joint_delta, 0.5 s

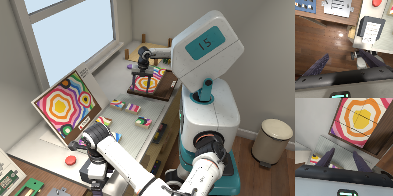R joints 111 88 -98 118 -87 96 117, 371 -422 935, 11 0 -99, -99 -4 -11, 77. L joints 132 61 -110 100 -68 104 -142, 419 340 1052, 0 0 -100, 0 -100 0, 128. Torso joints 302. Base. Camera 244 796 1805, 5 -79 -61, -100 -7 1

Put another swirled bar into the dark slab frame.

R483245466383561434311495 B500500500
